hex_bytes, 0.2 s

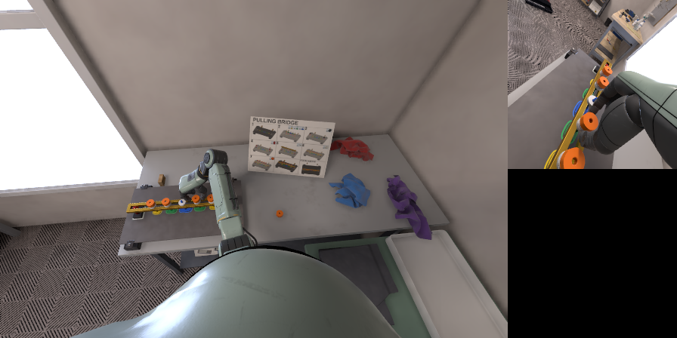R -258 818 461, 0 100 1, -99 0 -11, 22, tips 20 27 148, 20 85 150, 8 52 90, -13 48 80. Base. Head 10 53. Camera 948, 0 80 61, 100 0 0

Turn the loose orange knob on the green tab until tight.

8008008007F67F854CD9F8048327F98087AE7EC8008008008008017F4800800800800800
